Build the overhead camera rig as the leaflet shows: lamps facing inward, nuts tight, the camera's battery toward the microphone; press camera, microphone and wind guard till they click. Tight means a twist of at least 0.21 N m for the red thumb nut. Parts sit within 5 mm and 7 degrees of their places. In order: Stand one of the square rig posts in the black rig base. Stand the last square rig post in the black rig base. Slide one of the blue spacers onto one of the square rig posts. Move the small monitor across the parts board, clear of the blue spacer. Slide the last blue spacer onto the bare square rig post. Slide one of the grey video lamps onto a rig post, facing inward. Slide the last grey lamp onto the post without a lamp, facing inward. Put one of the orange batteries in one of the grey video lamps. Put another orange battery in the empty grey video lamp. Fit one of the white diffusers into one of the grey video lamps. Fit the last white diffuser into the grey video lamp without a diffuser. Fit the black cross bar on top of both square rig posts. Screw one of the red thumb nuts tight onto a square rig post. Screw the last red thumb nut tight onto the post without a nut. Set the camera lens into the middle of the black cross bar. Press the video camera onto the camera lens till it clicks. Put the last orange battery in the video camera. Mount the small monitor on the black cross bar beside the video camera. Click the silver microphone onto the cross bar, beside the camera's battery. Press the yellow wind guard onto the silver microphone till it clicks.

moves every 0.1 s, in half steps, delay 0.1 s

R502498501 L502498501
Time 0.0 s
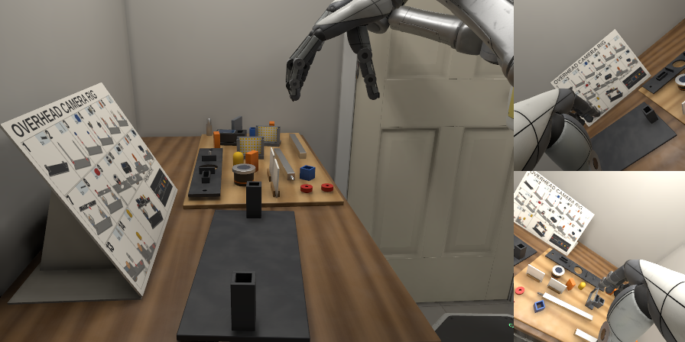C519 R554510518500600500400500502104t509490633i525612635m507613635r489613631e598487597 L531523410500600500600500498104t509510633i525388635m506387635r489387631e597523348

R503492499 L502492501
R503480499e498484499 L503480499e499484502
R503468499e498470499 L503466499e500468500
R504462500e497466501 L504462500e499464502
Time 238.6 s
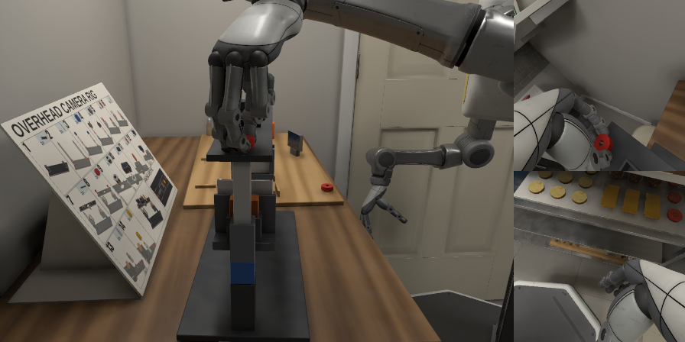C519 R606655547552578466419558509104t509490633i525612635m507613635r489613631e685598584 L497528357500600500548500588018t516467634i527433635m507432635r489457566e592511370

L503496502500564500500t503468487r500499497
L503496502500566500500t503468487r500499497e532520493
L503498502502566501500t503468487
L503496502502564501500t503468487r500499498
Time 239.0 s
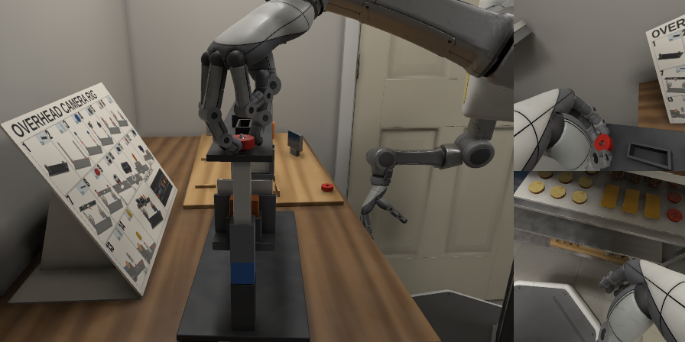C519 R606655547552578466419558509104t509490633i525612635m507613635r489613631e685598584 L497528357501600500584500554018t516467634i527433635m507432635r489456562e599515368

L503496502502566501500t503468487
L503498502501564503500t503468487r500499499
L503496502501552503500t503468487r500498499e503500499
L503496502500540500500t503468487
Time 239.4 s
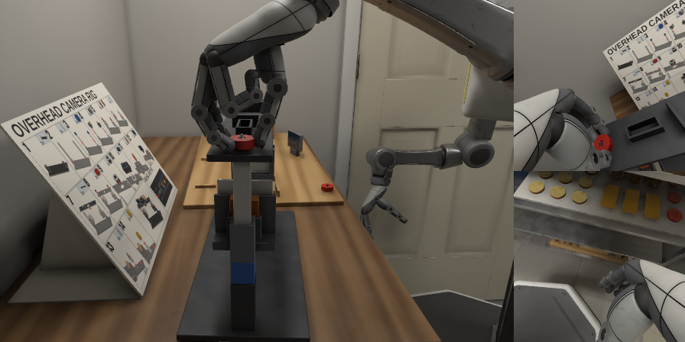C519 R606655547552578466419558509104t509490633i525612635m507613635r489613631e685598584 L497528357500600500599500512019t516467634i527433635m507432635r489454561e600517368

L503496502500536500500t503468487m499518492
L503496502500536500500t503468487
L503496502500534500500t503467487
L504496500502534501500t503467487
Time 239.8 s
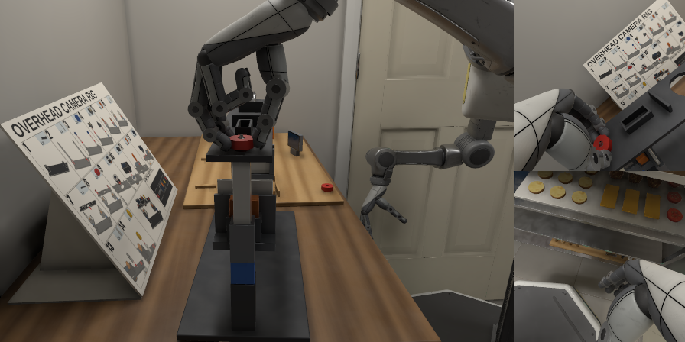C519 R606655547552578466419558509104t509490633i525612635m507613635r489613631e685598584 L497528357500600499599500486018t516468634i526434635m507432635r489453560e598516369

L504496500502536501500t503467487
L502496501500536500500t503467487i497517494
L502496501500536500500t504467487
L504496500500536500500t504467487
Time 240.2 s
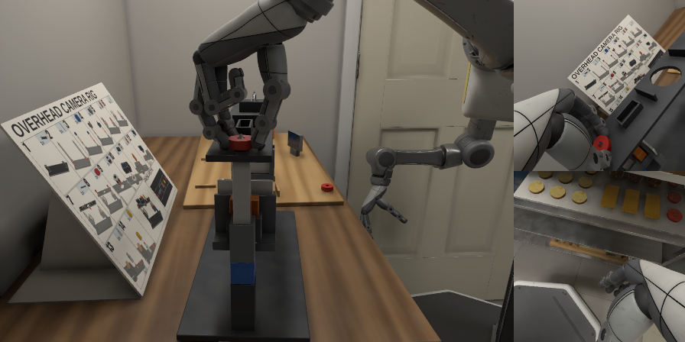C519 R606655548552578466419558509104t509490633i525612635m507613635r489613631e685598584 L497528357499600500592501461018t516468634i527435635m507432635r489453560e594514369

L503496499500536500500t504467487
L503498499501536498500t504467486
L503498499498536499500t504467486
L503498499498536499500t504467486
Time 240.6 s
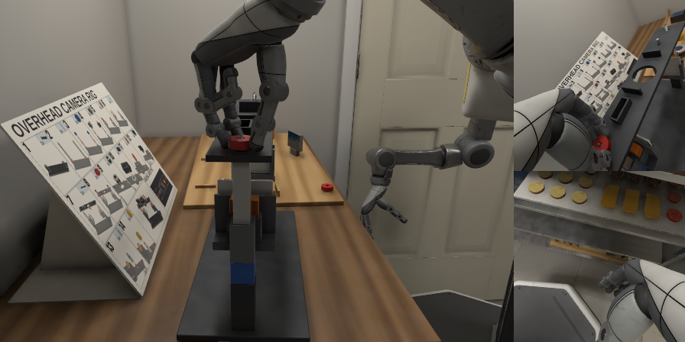C519 R606655548552578466419558509104t509490633i525612635m507613635r489613631e685598584 L497528357499600500579500439017t516468634i527436635m507432636r489453560e589511371

L503498499502490501500t504467486i496513494m499519491
L500498500t504468486
Lt504468487
Lt503468487i497513495
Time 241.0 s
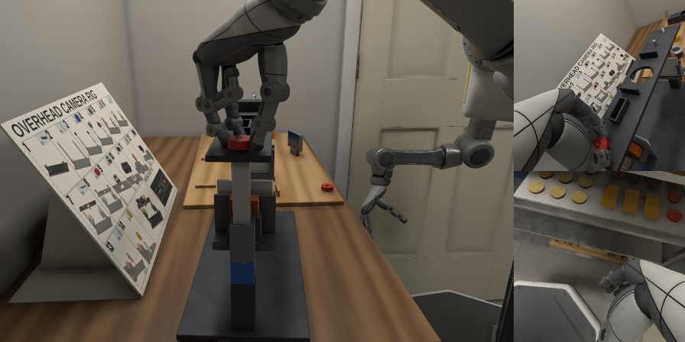C519 R606655547552578466419558509104t509490633i525612635m507613635r489613631e685598584 L497528358499600501582502443017t516467633i526437634m507431636r489453560e590512371

Lt503468487
Lt503468487
Lt502480493i498508497m499513494
L503498499498502499500t500497499i500501499m500502499
L504498500498504499500t500501500i500499500m500499500
L504498500500504500500
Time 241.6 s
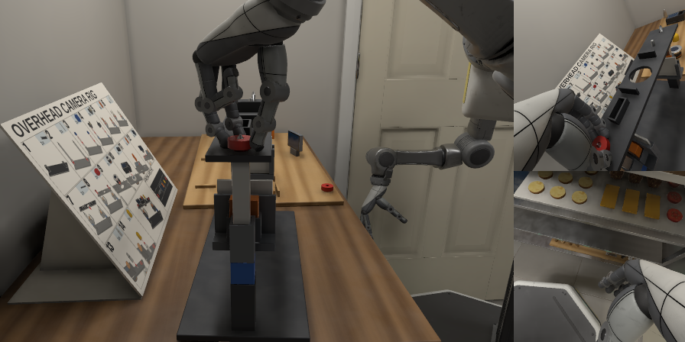C519 R606655547552578466419558509104t509490633i525612635m507613635r489613631e685598584 L497528358499600500581501441020t515469634i527435635m507429636r489453560e590512371

L504498500t500501500i499499500
L504498500501502498500m501500500
Lt499503500i500496500m500497500
Lt499507500i500489500m500493499r500502504
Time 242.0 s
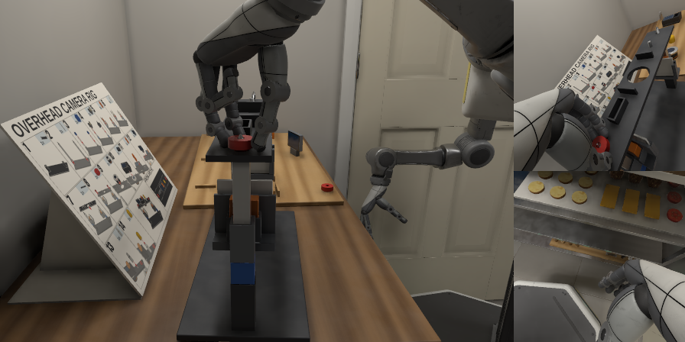C519 R606655547552578466419558509104t509490633i525612635m507613635r489613631e685598584 L498528358500600501580501440025t515471634i526432635m507427636r489453560e589511371

Lt498511500i500484500m500489499r500501505
Lt499506500i500489500m500493499r500501506
Li500496501m500498500r500501506
L503496502499498502500m500502500r500501505
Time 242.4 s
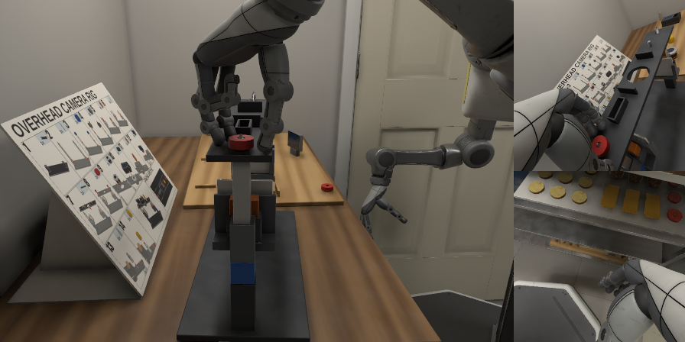C519 R606655547552578466419558509104t509490633i525612635m507613635r489613631e685598584 L498528358500600501580501440043t514479634i526419635m507419635r489455568e589511371

L503496499499494502500r500501504
L501498498500488500500r500501502
L501498498500480500500
L503498499500466500500
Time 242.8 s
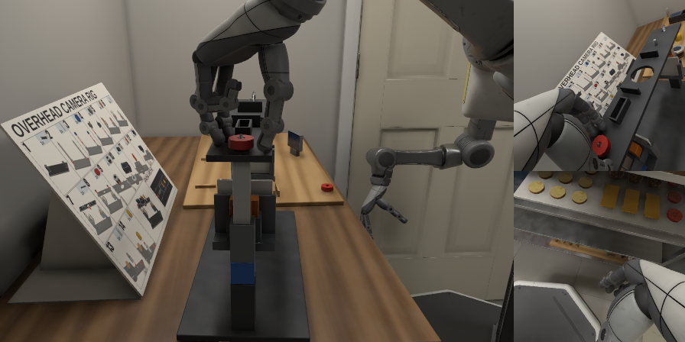C519 R606655547552578466419558509104t509490633i525612635m507613635r489613631e685598584 L497528357500600501585501447042t514479634i526420636m507420635r489456571e591513370

L503496499500444500500
L504496500500426500500
L503496502500420500500
L503498502500420500500
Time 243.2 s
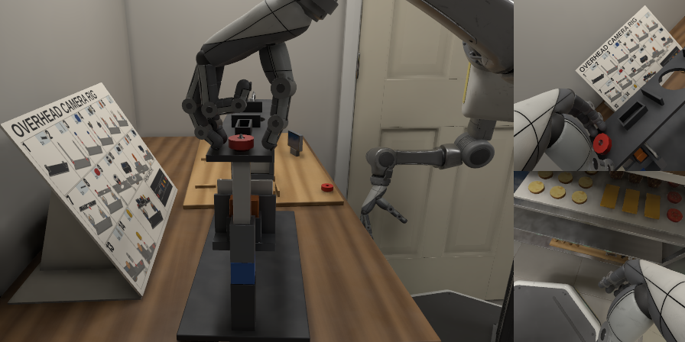C519 R606655547552578466419558509104t509490633i525612635m507613635r489613631e685598584 L498528357500600501600500496042t514479634i526420636m507420635r489456571e599517369

L502500501500420500500e516496496
L502498501500418500500
L503498502500418500500
L502498501499434502500
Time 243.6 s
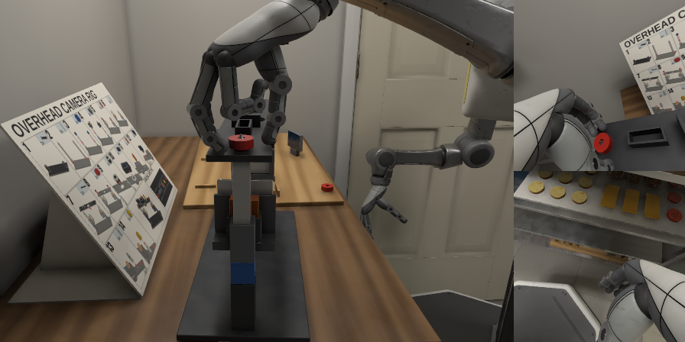C519 R606655547552578466419558509104t509490633i525612635m507613635r489613631e685598584 L498528357500600501584500555042t514479634i526420636m507420635r489456571e600515368

hold
L503496502498498499500
hold
L503498502500504500500
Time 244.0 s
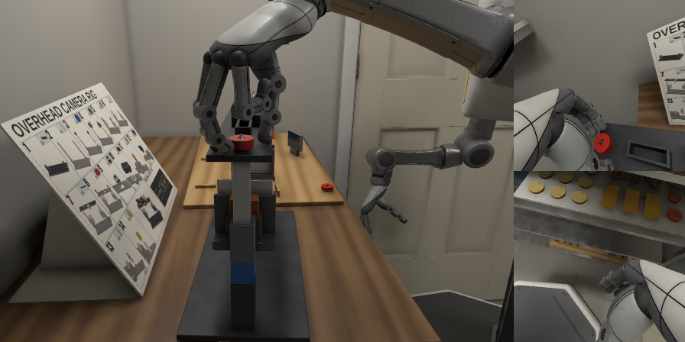C519 R606655547552578466419558509104t509490633i525612635m507613635r489613631e685598584 L498528357499600500577500564042t514479634i526420636m507420635r489456571e599515368

L502498501
hold
Lt500498500i500504499m500503500
Lt501496500i500506499m500505500
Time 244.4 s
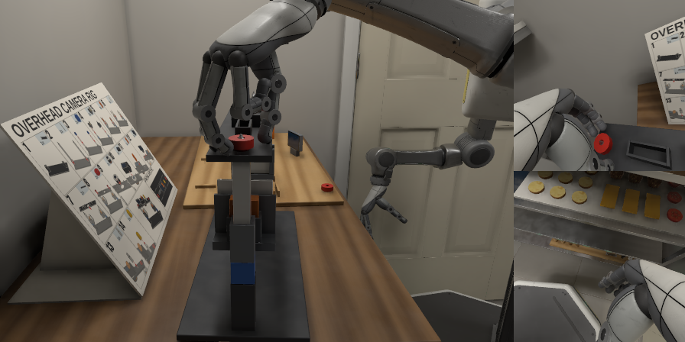C519 R606655547552578466419558509104t509490633i525612635m507613635r489613631e685598584 L497528357499600500577500563041t514478634i526421636m507421635r489456571e599515368

Li500506500m500505500
Lt501497500m500505500
Lt500497500i500504500m500505500
Li500505500m500505500
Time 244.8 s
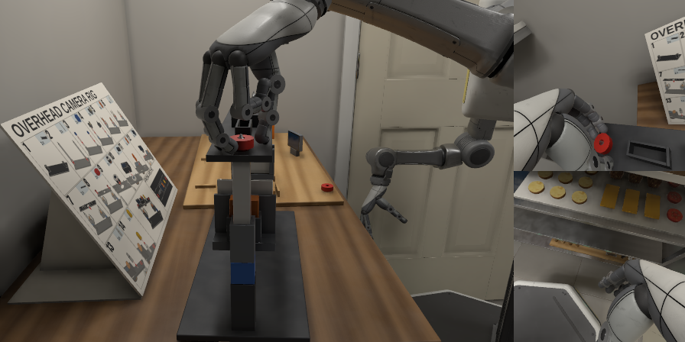C519 R606655547552578466419558509104t509490633i525612635m507613635r489613631e685598584 L497528357499600500577500563030t515474634i526427635m507428635r489456571e599515368

Lt500497501i500505500m500505500
Lt500497501i500505500m499500500
Lt501496500i499500500m500499500
Lt501494500
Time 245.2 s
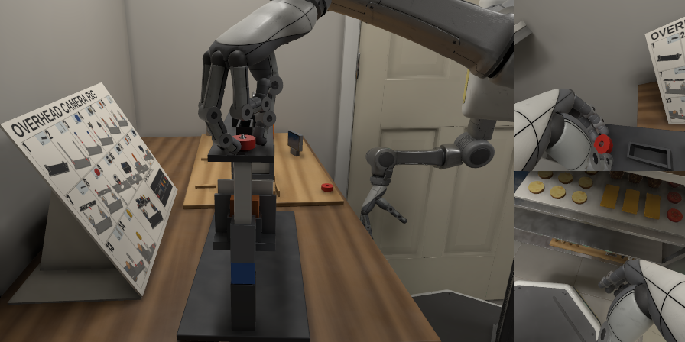C519 R606655547552578466419558509104t509490633i525612635m507613635r489613631e685598584 L497528357499600500577500563024t515470635i526431636m507429636r489456571e599515368

Lt501494500
Lt500497499i500503499m500502499
Lt501485495i499511497m499509497r500500498
Lt503473490i498517495m499515494r500500497
L504498500500502500500t504466486i497519494m499517493r500500497
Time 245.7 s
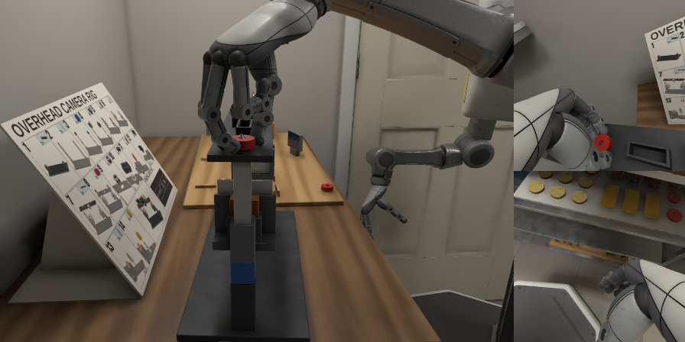C519 R606655547552578466419558509104t509490633i525612635m507613635r489613631e685598584 L497528357499600500577500563020t516467634i526431635m506431635r489456570e599515368

L504496500500506500500t503467486r500500497
L503496502500514500500t504466485i497518493r500500497
L502496501500524500500t503467486i497519493r500500497
L503496499500532500500t503467486m500516493r500499497
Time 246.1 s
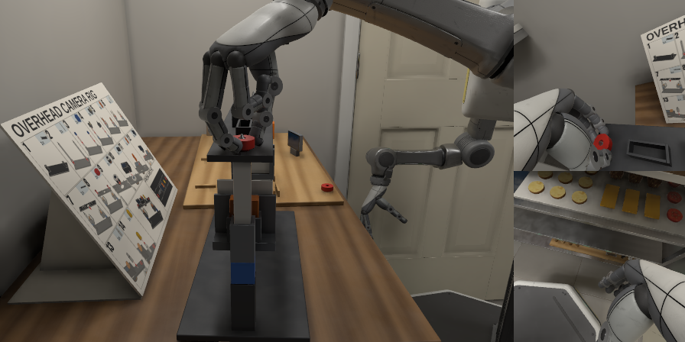C519 R606655547552578466419558509104t509490633i525612635m507613635r489613631e685598584 L497528357500600500582500557018t516466634i527432635m506432635r489456566e599515368

L504496500500534500500t503468486r500499497
L504496500500534500500t503468486r500499497
L503496502501536503500t503468486e508500498
L503496502501536503500t503468486r500499498
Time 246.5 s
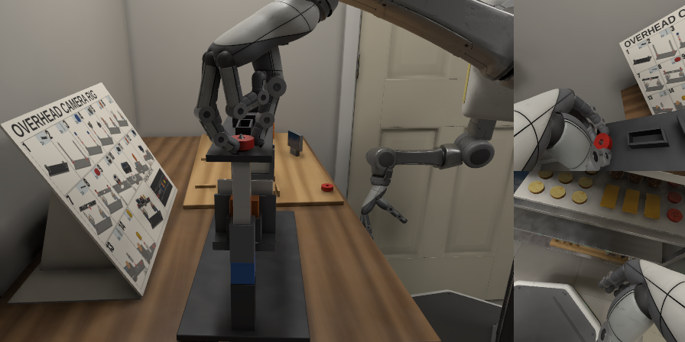C519 R606655547552578466419558509104t509490633i525612635m507613635r489613631e685598584 L497528357500600500594500535017t516465634i527432636m505432635r489455562e601516368

L503496502500536500500t503468486
L501496503500538500500t503468486r500498499
L501496503500538500500t502468486i495520492
L503496502500498500500t502468486i495521492
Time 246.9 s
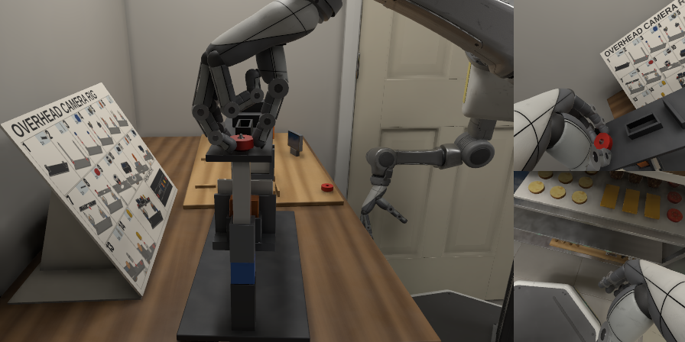C519 R606655547552578466419558509104t509490633i525612635m507613635r489613631e685598584 L498528356500600500599500510017t516465634i527430636m505434634r489454560e601516368

L504496505t502468487i496522492m501512495
Lt502468486m501511495
Lt502468486
Lt502468486
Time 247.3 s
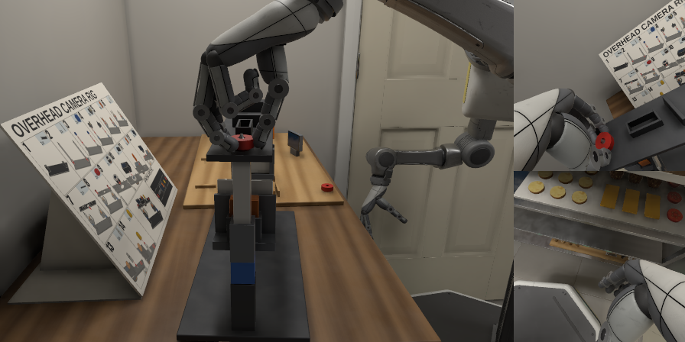C519 R606655547552578466419558509104t509490633i525612635m507613635r489613631e685598584 L498528356499600500599500514016t516465634i528431636m506434634r489453560e601516368

Lt502468486
L503496502t502468486
Lt502468486
Lt502468486i494522491
Lt502468486
Lt502468486i495523491
L503496502t502468486
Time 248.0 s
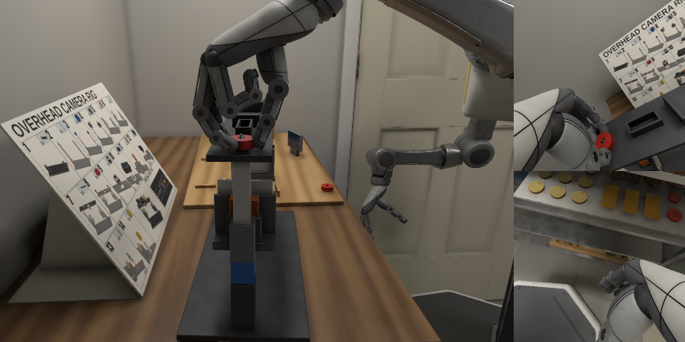C519 R606655547552578466419558509104t509490633i525612635m507613635r489613631e685598584 L498528356500600500599500514016t516465634i528431636m506435634r489453560e601516368

Lt502468486
Lt502468486
L503496502t502468486
L503496502500500500500t501480493i496514496m500507497
L504496505500502500500t500497499i499502499m500501499
L503496506500504500500t500501500i500499500m500499500
L501496505500504500500
Lt500500499m501500500
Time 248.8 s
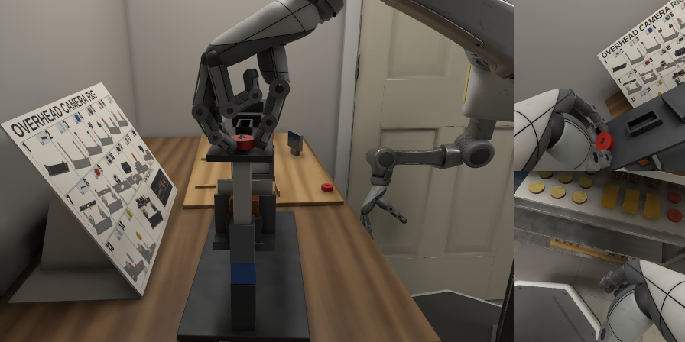C519 R606655547552578466419558509104t509490633i525612635m507613635r489613631e685598584 L498528356500600500599500511021t516468634i528429636m506432635r489453560e601516368

L504498505500502500500t500500499i500499500
Lt500503500i500496500m500497500
Lt499507500i499493499m500492499r500502504
Lt498511500i498492499m500488499r500501505
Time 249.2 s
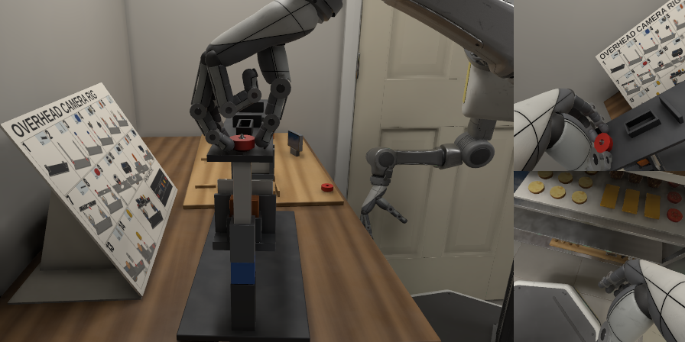C519 R606655548552578466419558509104t509490633i525612635m507613635r489613631e685598584 L498528357500600500599500510028t515471634i528425636m506428635r489454561e601516368

Lt499507500i498495500m501491500r500501506
Lm501496501r500501506
Lm500500501
L503496499r500502504
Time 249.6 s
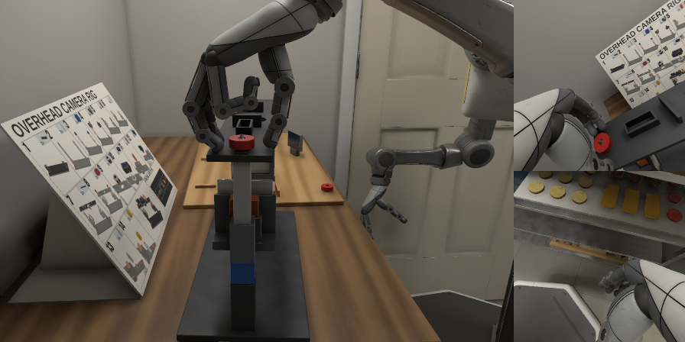C519 R606655547552578466419558509104t509490633i525612635m507613635r489613631e685598584 L498528357500600500599500510042t514478634i526420635m507419635r489455569e601516368

Lm500501500
L503498499
hold
hold
hold
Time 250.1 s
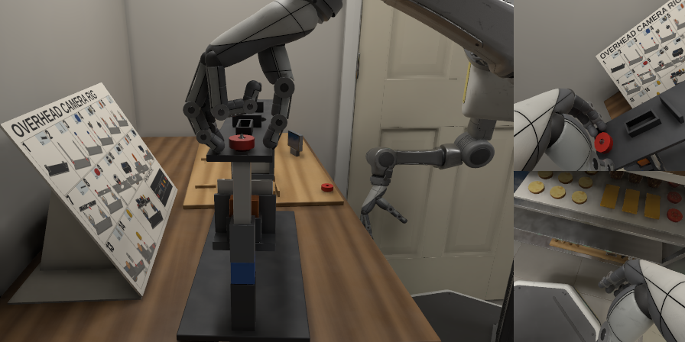C519 R606655547552578466419558509104t509490633i525612635m507613635r489613631e685598584 L498528356500600500599500511042t514478634i526420636m507420635r489457571e601516368

Lt500498501i500503500m500503500
Lt501496501i500505500m500505500
Li500505500m500505500
Lt501495500i500505500m500505500
Lt501495500i500505500m500505500
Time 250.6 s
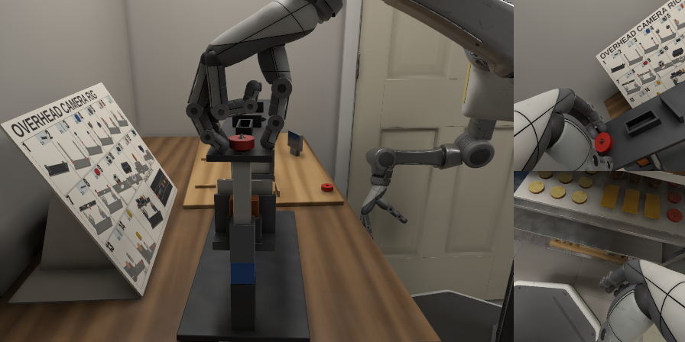C519 R606655547552578466419558509104t509490633i525612635m507613635r489613631e685598584 L498528356500600500599500511032t514474635i526426636m507426635r489457571e601516368

Lt501495500i500505500m500505500
Lt501495500i500506500m500505500
Lt501495500i500501500m500505500
Lt500498500m500505500
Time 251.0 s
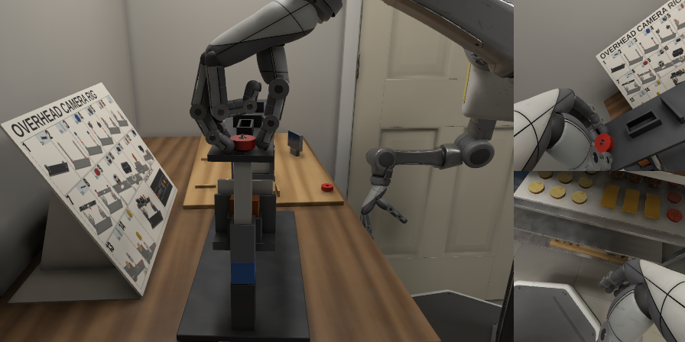C519 R606655547552578466419558509104t509490633i525612635m507613635r489613631e685598584 L497528356500600500599500511022t515469635i526430636m507432636r489457571e601516368

Lt501489497i499507498m500505498r500500499
Lt502478492i498513496m499510495r500500497
Lt502475491i498514496m499512494
L503496502500502500500t502474490r500500497
L503496502500506500500t503471489i497516495m500513494r500500497
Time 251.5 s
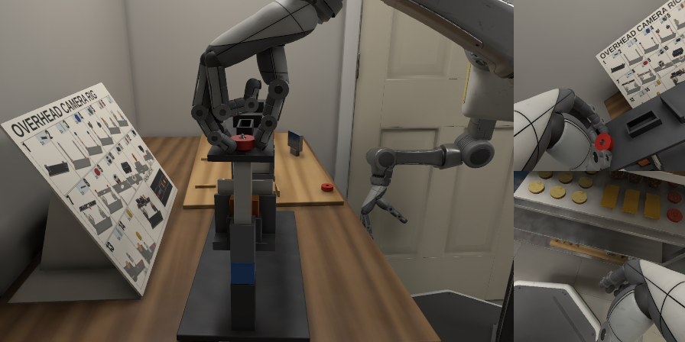C519 R606655547552578466419558509104t509490633i525612635m507613635r489613631e685598584 L498528356500600500600500510019t516467634i526431636m506433635r489457568e601516368

L503496502500514500500t503469487i497517494m500515493r500500497
L503496502500524500500t503467486i497518493r500500497
L503496502500532500500t503471488i497517494m499514493r500499497
L503496502500534500500t503468486i497519493m499515492r500499497
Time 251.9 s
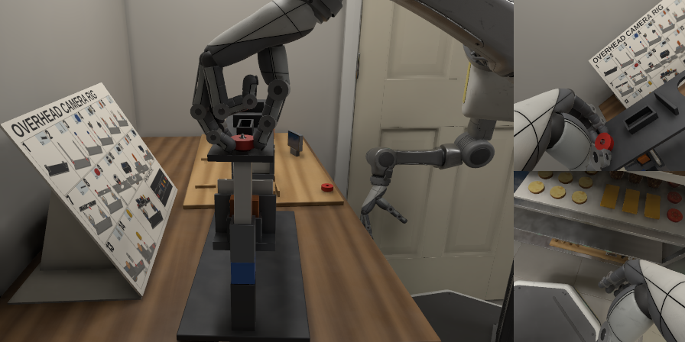C519 R606655547552578466419558509104t509490633i525612635m507613635r489613631e685598584 L498528356500600500600500490017t516466634i525430636m507434635r489456563e600516368

L503496502500534500500t503468486m499514493r500499497
L503496502500536500500t503469487r500499498
L505496503500532500500t503469487i498521493r500499499
L504496505500524500500t502469487r500498499
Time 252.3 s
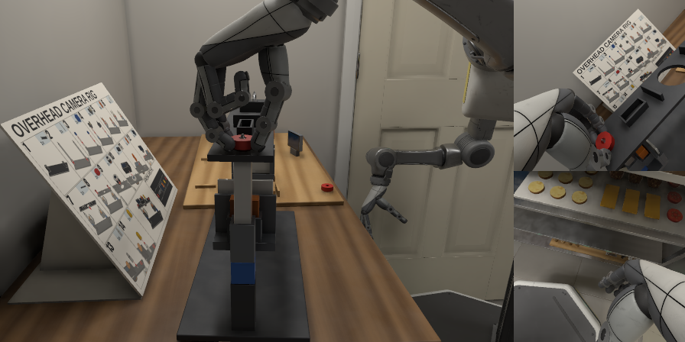C519 R606655547552578466419558509104t509490633i525612635m507613635r489613631e685598584 L497528356500600500595501470017t516466634i525429636m506436634r489455561e596514369

L504496505500518500500t502469487m500511495
L505496503500494500500t502469487i497522492
L505496503t502469487
Lt502469487
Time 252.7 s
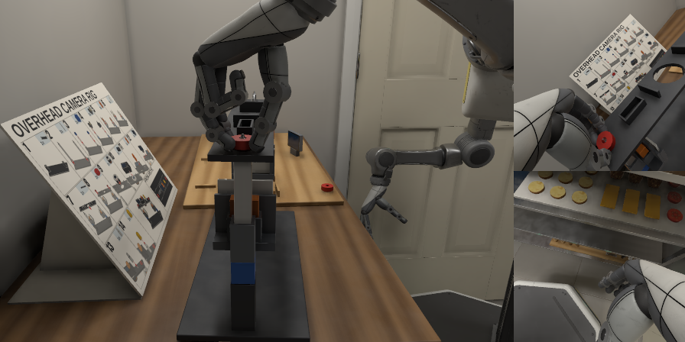C519 R606655547552578466419558509104t509490633i525612635m507613635r489613631e685598584 L497528355499600501595501470017t516466634i525429636m507436634r489454560e596515369

Lt502469487
Lt502469487
Lt501480493i499514496m499506497
L504494505t500497499i500502499m500501499
Lt500501500i500499500m500499500
hold
L504486505t500500499i500499500m500499500
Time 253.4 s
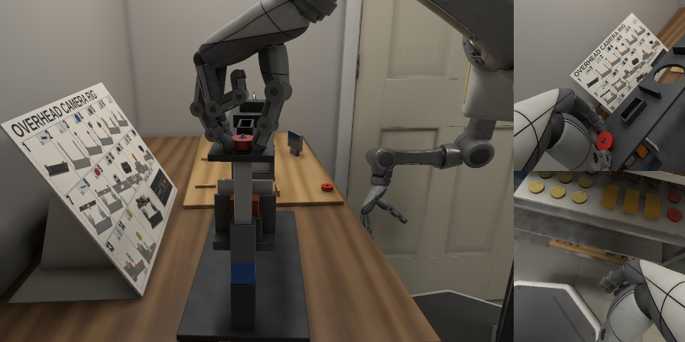C519 R606655547552578466419558509104t509490633i525612635m507613635r489613631e685598584 L497528356499600500595501469021t515468634i526427636m507434635r489454560e596514369

L505466503
L505446503500502500500t500503500i500496500m500497500
L504426505t499507501i500494500m500491500r500502504
L509426517500508500500t499507501m500490501r500503507
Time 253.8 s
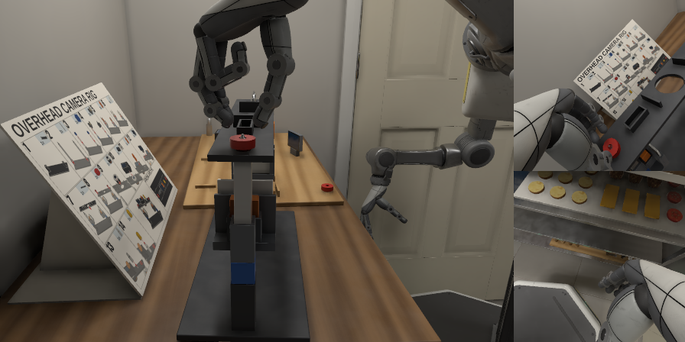C519 R606655548552578466419558509104t509490633i525612635m507613635r489613631e685598584 L498517356499600501595501468028t515471634i526423636m507430635r489454561e593509369

L521452547500520500500i500499499m500493500r500503507
L532484572498532499500m500497500r500501506e508508498
L536508581498536499500t500501500i500501500r500500504e516520496
L536520581501538498500i500501500e515526497
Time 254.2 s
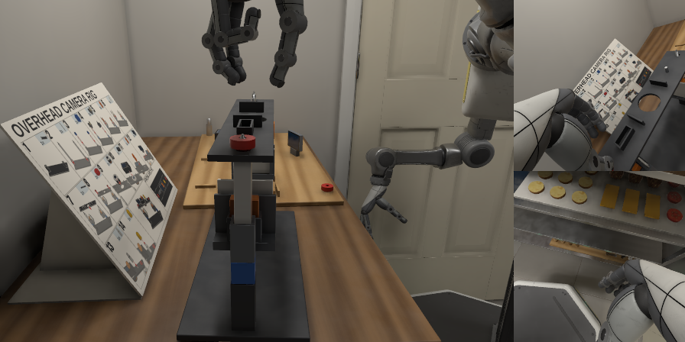C519 R606655547552578466419558509104t509490633i525612635m507613635r489613631e685598584 L503512370499600499586500449036t514475634i526422635m507423635r489457570e595510369

L536526581503538499500
L536526584503538499500r500500501
L536526584501536498500
L538526582501536498500
